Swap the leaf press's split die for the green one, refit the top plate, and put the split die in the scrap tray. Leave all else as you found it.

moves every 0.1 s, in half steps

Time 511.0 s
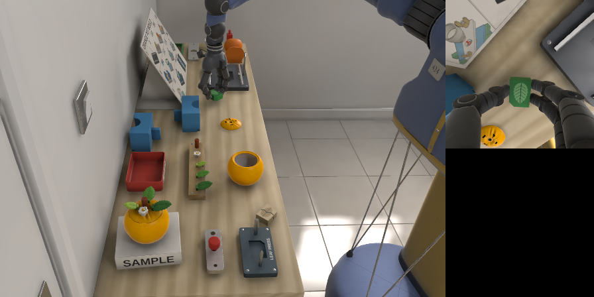C536 R497703618500600499568501573034t500472676i515528678m485528678e583583675

R497456420502472500500e459464463
R496462396500464500500
R497470389500462498500
R497474389500462498500
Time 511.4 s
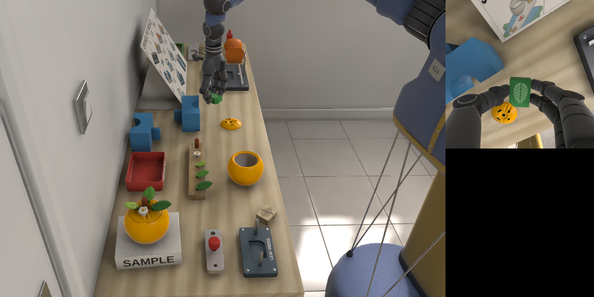C536 R496696597500600500548500588034t500472676i515528678m485528678e574576666

R497476387500460500500e439472438
R499478385500460500500e443472439
R499480385498460500500e442474433
R499482385498462500500e444476431
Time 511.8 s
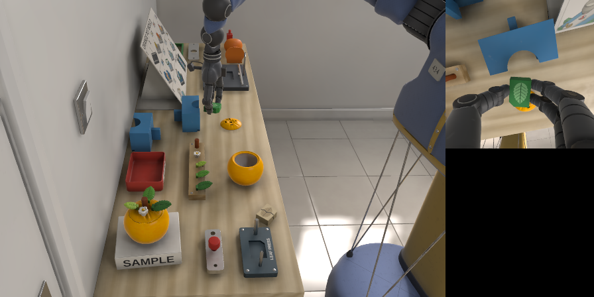C536 R495692573500600500521500598034t500472676i515528678m485528678e562569653

R499482385498462500500e446478427
R499482385500460500500e445482423
R499482385500460500500e449482424
R499482385498460500500e451482418
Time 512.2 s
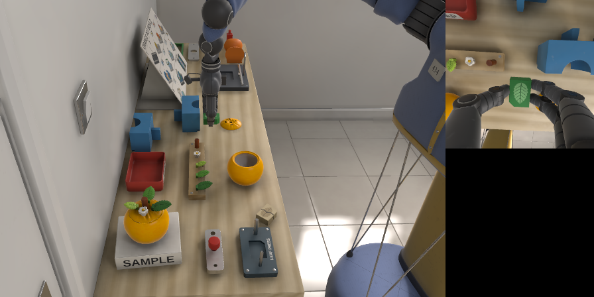C536 R495689549500600500492500600034t500472676i515528678m485528678e551564636

R501486387498460498500e454484417
R501486387498460498500e456486413
R501486385500462500500
R503486385500460502500
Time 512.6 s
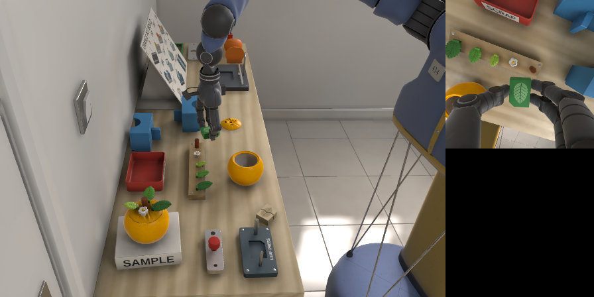C536 R495687525501600501464500593034t500472676i515528678m485528678e542559616

R503488385498460500500
R503486387498460500500e469490405
R505488386500460500500e472486401
R507490384500460500500e474490399
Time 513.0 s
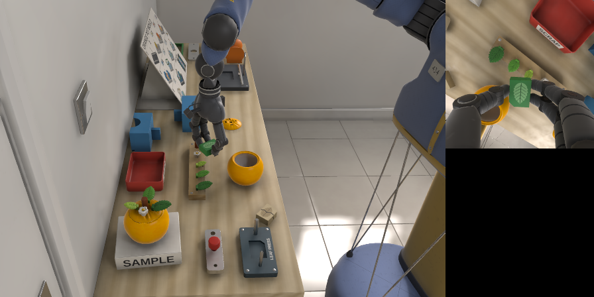C536 R495685501501600501438500579034t500472676i515528678m485528678e535556595

R507492384498460500500e478494400
R506492384498462500500
R509492386500460500500
R513494385500460500500
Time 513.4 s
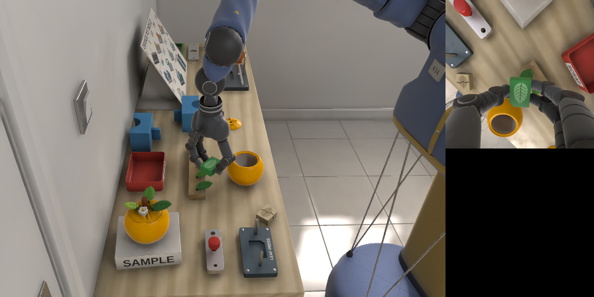C536 R497684477501600501418501557034t500472676i515528678m485528678e532554573

R515496385498460500500
R517500385498460500500
R519502386498460502500
R525504388500462502500
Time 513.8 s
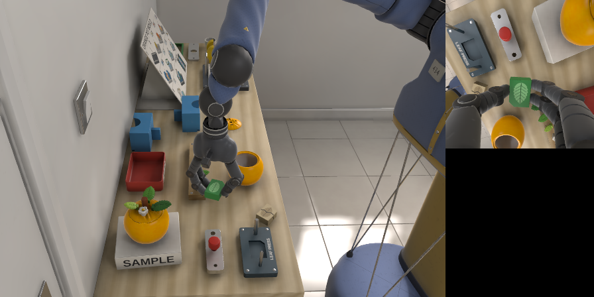C536 R501685453501600501405501531034t500472676i515528678m485528678e532554550

R532508391500462500500e510504396
R542516395498462500500e513508399
R551522402498466500500
R565534416498470500500
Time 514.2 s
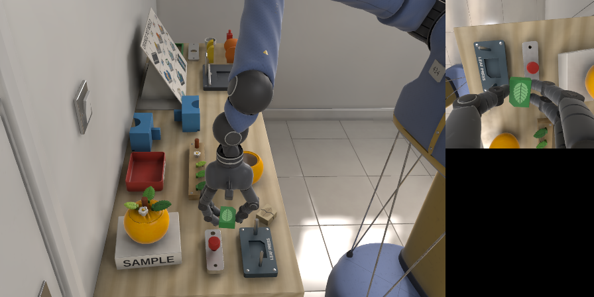C536 R510689432501600501400501506034t500472676i515528678m485528678e535555529

R576542433498476500500
R577548459500484500500
R570546478500492500500
R551536491
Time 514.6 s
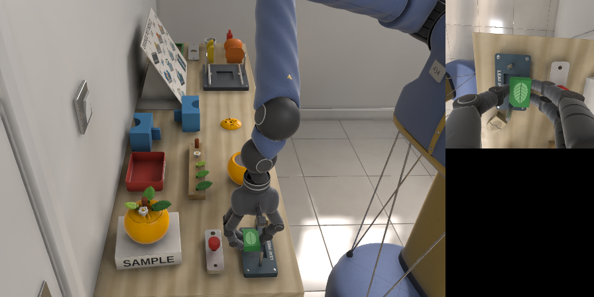C536 R525699424501600501400501495034t500472676i515528678m485528678e536559519

R534524499
R516514500498500500500
R506508499
R502504500
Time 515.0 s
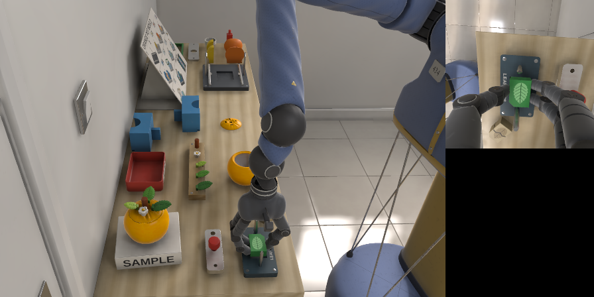C536 R528702424501600500400501495034t500472676i515528678m485528678e535562519

hold
hold
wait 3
R502498502
hold
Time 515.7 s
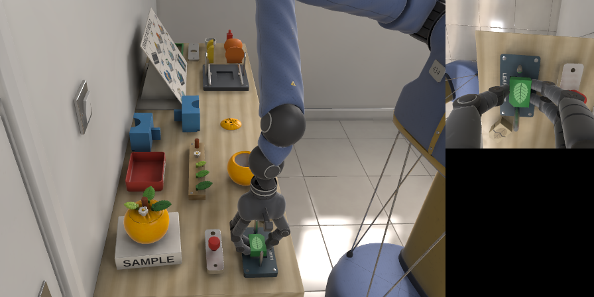C536 R528702424501600500400501495034t500472676i515528678m485528678e535562519

hold
hold
R504500499
R508500501
R508502503
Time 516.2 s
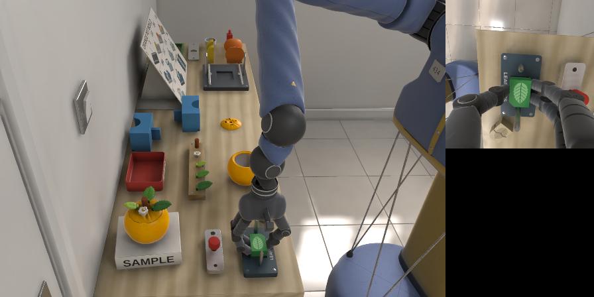C536 R528703425501600500400501495034t500472676i515528678m485528678e535562520

R504502501
R502504500
R502506498
R502508498
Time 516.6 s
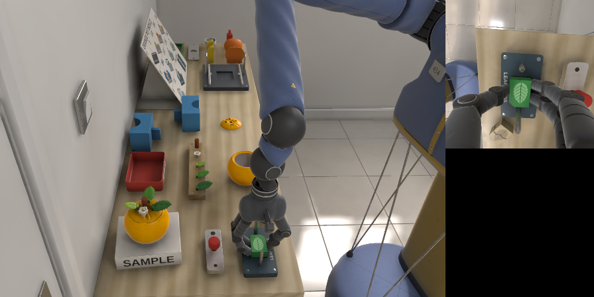C536 R528704425501600500400501495034t500472676i515528678m485528678e535563520

R502508500
R502498500
hold
R502498498
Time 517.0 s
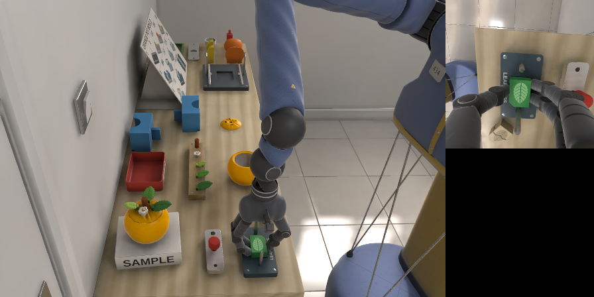C536 R528704425501600500400501495034t500472676i515528678m485528678e535563520

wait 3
Rt500518494i500485496m500485496
R504498499t500508497i500493498m500493498
Rt500499500i500501500m500501500
Rt500498500i500502500m500502500
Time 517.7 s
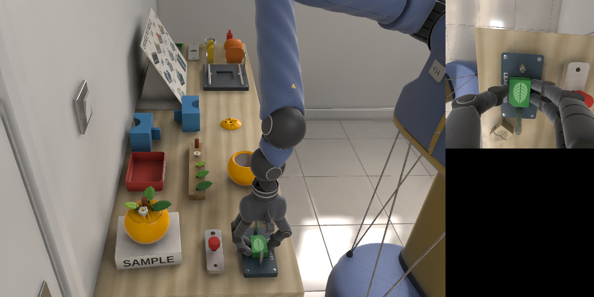C536 R529704425501600500400501495037t500469676i515529678m485529678e535563520

Rt500498500i500503500m500503500
Rt500497500i500504500m500504500
hold
Ri500503500m500503500
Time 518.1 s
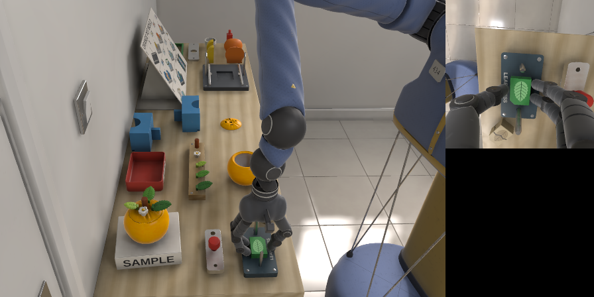C536 R529704425501600500400501495044t500466676i515533678m485533678e535563520

hold
R502500498i500502500m500502500
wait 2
R502486500t500494500i500507500m500507500
R502470500500502500500t500486500i500517500m500516500
R496454501492506503500i500513500m500513500
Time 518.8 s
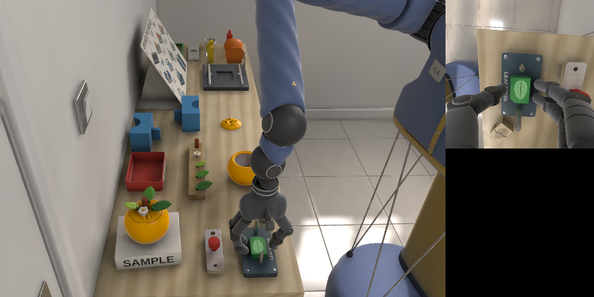C536 R528702425501600500400501496057t500460676i515540678m485540678e535562520

R488450502485510506500i500507500m500507500
R475458505469518510500i500501500m500501500
R465470507458524516500
R457480508452528519500
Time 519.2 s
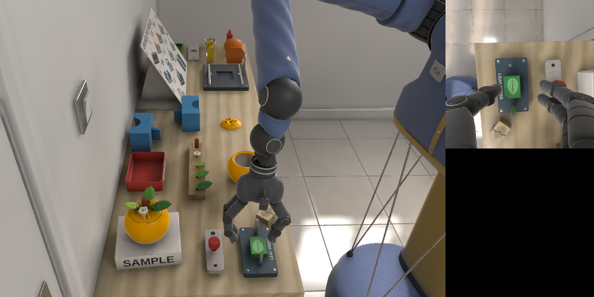C536 R523694425492598481401494508072t500453676i515547678m485547678e531560539

R458482506451528523500
R458486502451528525500
R460488499453528528500
R455494498456530530500
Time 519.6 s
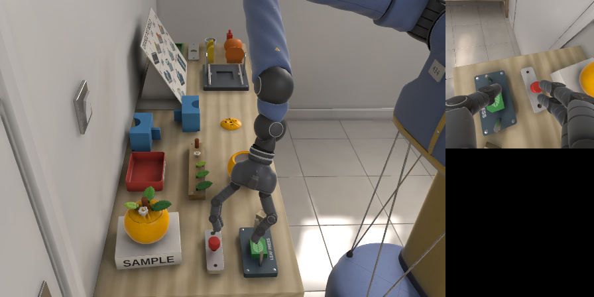C536 R513690425470584454406484532072t500452676i515547678m485547678e527569561

R455496498458528532500
R461500497464524529500
R469504496471520526500e491562525
R479510495482514517500
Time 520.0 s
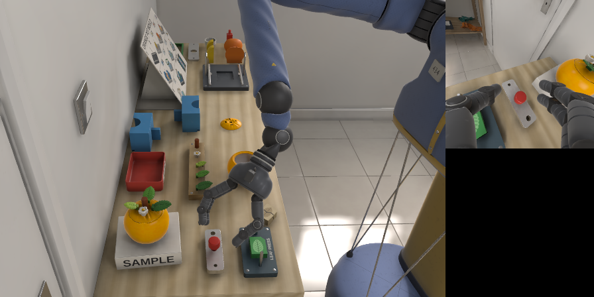C536 R503690425447563443418477552072t500452676i515547678m485547678e525581569

R487514496489506510500
R495512497495502505500
R500508498
hold
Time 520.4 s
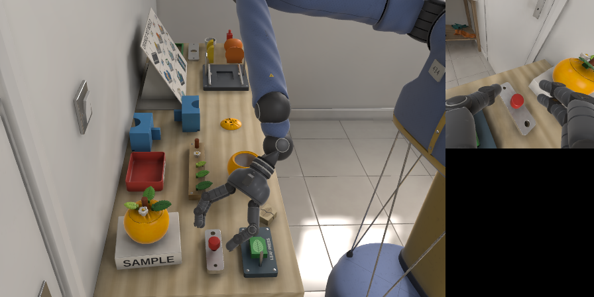C536 R501693425442558442420477556072t500452676i515547678m485547678e524586570

R502502500500500502500
R502500500
hold
R502500498t500504500i500496500m500496500
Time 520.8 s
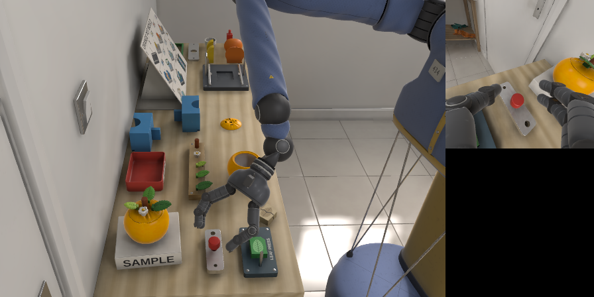C536 R501693425442557442421476556072t500452676i515547678m485547678e524586570

R500512498t500512500i500488500m500488500
R496526499500498500500t500512500m500488500
R496532499t500512500i500488500m500488500
R498528500t500512500i500489500m500488500
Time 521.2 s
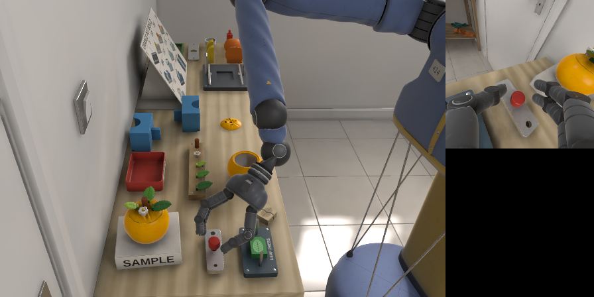C536 R500698425442557442420476555048t500465676i515536678m485535678e524590570

R502520500t500512500i500489500m500488500
R502510500t500512500i500489500m500488500
R502502498t500505500i500489500m500489500
Rt500499500i500496500m500495500
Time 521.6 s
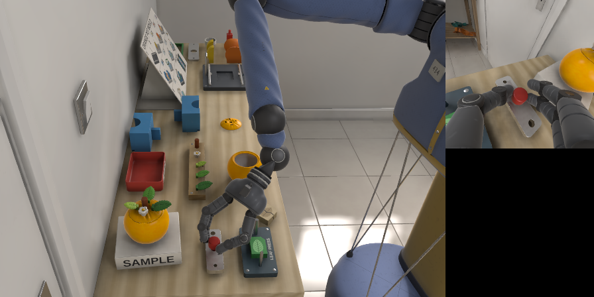C536 R500701425443557442420476555023t500477677i515522678m485523679e523592569

Rt500499500i500496501m500501500
Rt500506498i500498499m500496498
Rt500516495i500491497m500489496
Rt500524490i500485493m500482493
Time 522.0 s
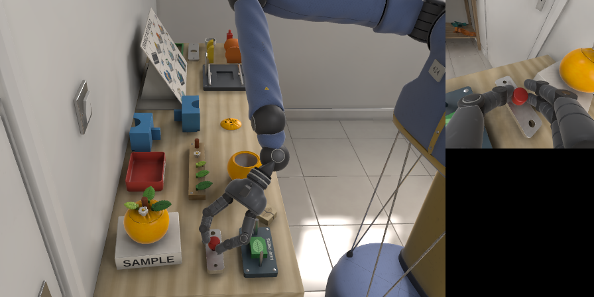C536 R500701425443557442420476555017t500479676i515515676m485523678e523592569

Rt500523490i500486494m500479492
Rm500477492
Rt500517493i500497500
R499490496502502502500t500516493m500475491
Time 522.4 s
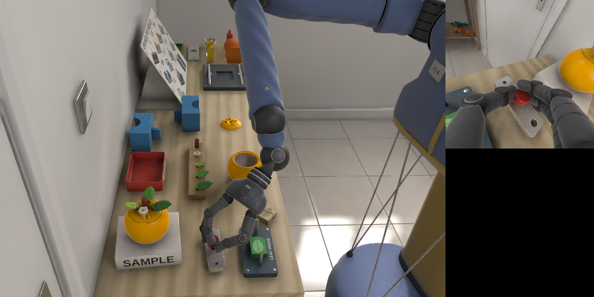C536 R500701425442557442420476555009t500483675i515504672m485525679e523592569

R499482492505504503500t500515494i500501501
R503468492t500513495m500479493
R514458496502502502500t500512495i500502500m500480493
R538442501t500511496i500502501
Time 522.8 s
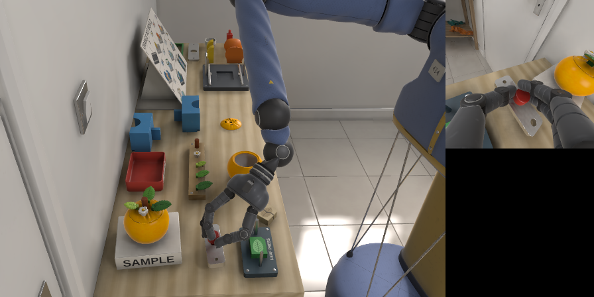C536 R501695424440558444422474556010t500483675i515505672m485525679e524588567

R565434501500502502500t500510496i500504501m500478492
R585434501
R595444499502502500500t500510496i500502501m500479493
R591456500502504500500e504468453
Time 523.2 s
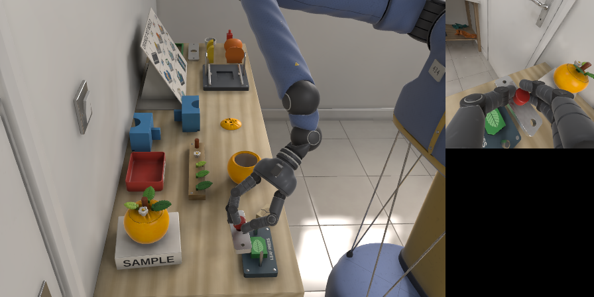C536 R518682425440557445422473557012t500482675i515508674m485524679e525580564

R581472499t500511495e503476449
R556490498e502488457
R532504500
R516510500500502500500
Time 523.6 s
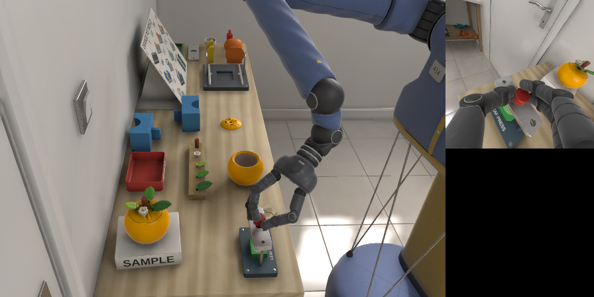C536 R528681425439557445423473558012t500482675i515508674m485524679e525577555

R508510499t500512495i500499499m500478492
hold
hold
hold
Rt500513495i500499500m500477491
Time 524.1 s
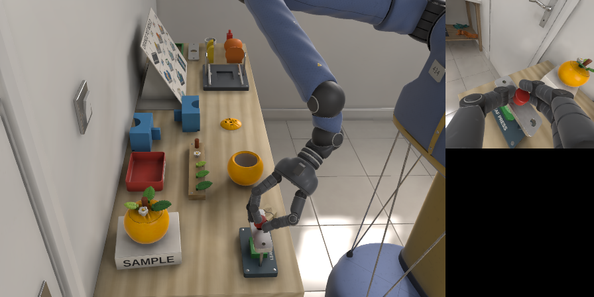C536 R528682425439557446423474559012t500482675i515507673m485524679e525578554

R504500497504506501500
R503502495506510501500
R505500493504508501500
R504502497502504502500
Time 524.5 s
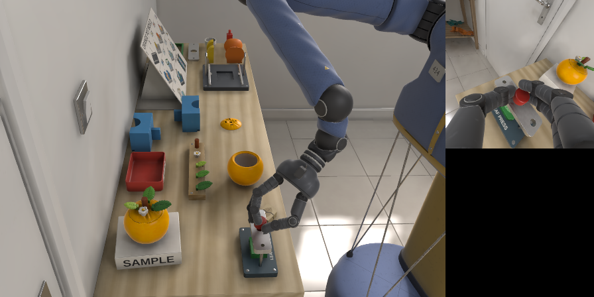C536 R528683424436558450426472561011t500482675i515507673m485524679e526577547

R502504502
R502506500
R504508497t500512496m500478492
R504508497
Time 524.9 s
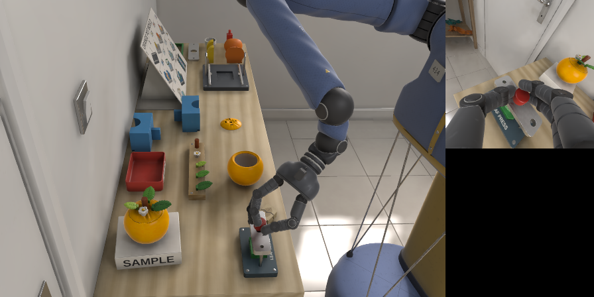C536 R528685425436558450427471562011t500482675i515507673m485524679e526579546

R504508497
R504508499
R504508499t500511496i500501501
R502508500i500502501m500479492
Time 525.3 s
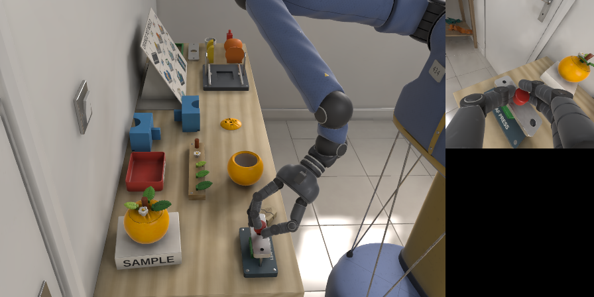C536 R529687425436558450427471561011t500481676i515507673m485524679e525580545

R502508498t500510497
R502508498
R502508498
R502508500t500510497m500481493
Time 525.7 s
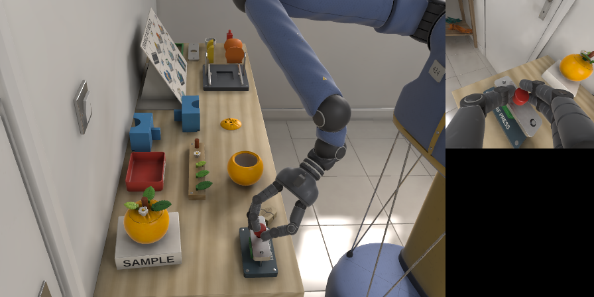C536 R528690425436558450427471561012t500481676i515508674m485523679e525582545

R504506499t500509497i500501501
R504506497i500502501
R502508498t500509497
R502508500t500508497m500483494
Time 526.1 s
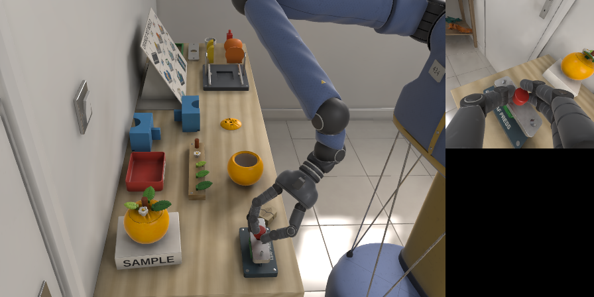C536 R528692425436558450427471561013t500481676i515510675m485523679e525584545

R504508499i500501500
R504508499
hold
hold
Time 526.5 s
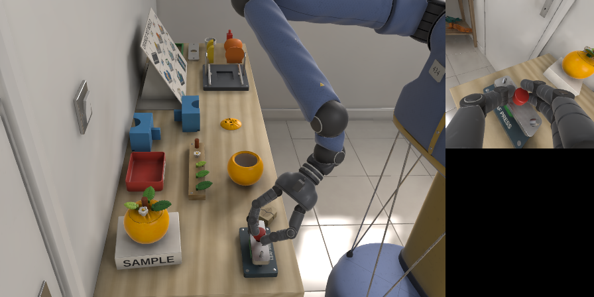C536 R529693425435558450427471562014t500481676i515511675m485523679e525585545

R502500498t500507498m500486495
R502498498t500502499m500495499
Rt500499500i500501500m500501500
Rt500498500i500502500m500502500
Rt500497500i500504500m500503500
R504496497t500496500i500505501m500504500
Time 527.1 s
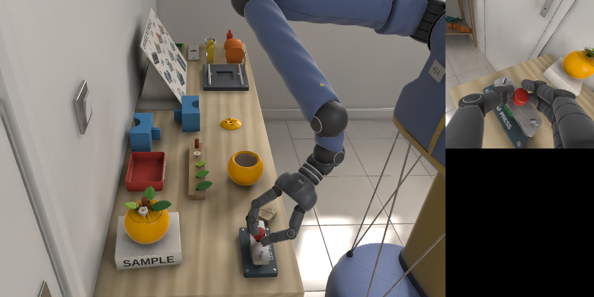C536 R528693425435558450427471562019t500478676i515512675m485526679e525585545

R504482497t500488500i500517502m500510499
R504470501t500481500i500525503m500517499
R506464513502498498500t500475500i500528502m500523499
R510466527501496494500t500480500i500524501m500517499
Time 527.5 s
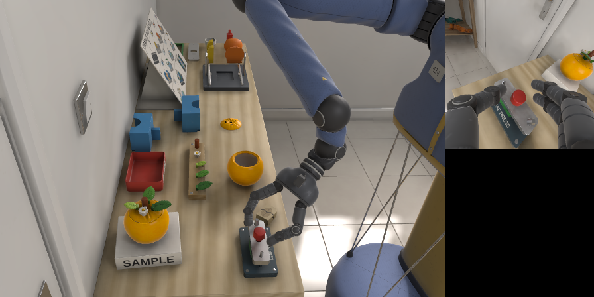C536 R529689426436559450426471561057t500459677i515536678m485542678e525582547

R514482557501494490500m500509500
R521506584502490486500i500508500m500503500
R526522599504488483500
R526526601504486483500e512528664
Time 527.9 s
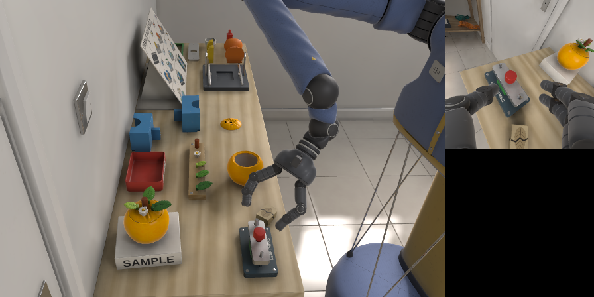C536 R532689442445565448420477556081t500447676i515550678m485551678e525581571

R524530588502488486500e518534651
R522532572502490488500
R514530545503492490500
R507524523
